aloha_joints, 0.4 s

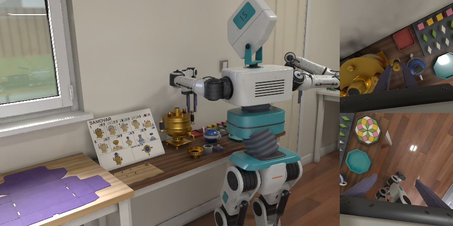R joints 137 100 -104 143 -68 115 -73, 220 -359 299, 0 0 -100, -85 -53 0, 128. L joints 93 16 -93 59 94 -90 -138, 585 114 211, 0 0 -100, -2 -100 0, 34. Torso joints 358. Base. Camera -1276 957 730, 91 -33 -25, -35 -93 -4
[1.628, 0.275, -1.620, 1.036, 1.633, -1.569, -2.405, 0.27, 2.394, 1.750, -1.819, 2.493, -1.179, 2.007, -1.279, 1.00, 0.358, 0.000, 0.000, 0.000]

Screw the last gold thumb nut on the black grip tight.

[1.637, 0.269, -1.633, 1.031, 1.645, -1.566, -1.568, 0.27, 2.396, 1.748, -1.816, 2.491, -1.175, 2.010, -1.278, 1.00, 0.357, 0.000, 0.000, 0.000]
